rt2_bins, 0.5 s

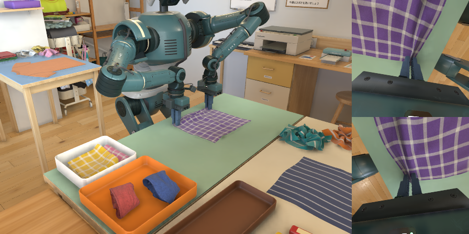R 252 -164 13, 0 0 -100, 100 -1 0, 8. L 252 61 14, -1 0 -100, -100 1 1, 6. Base. Camera 1028 -982 565, -62 66 -42, 73 69 -1

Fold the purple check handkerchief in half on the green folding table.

0 132 128 128 129 129 126 248 132 128 128 128 127 128 251 128 128 128
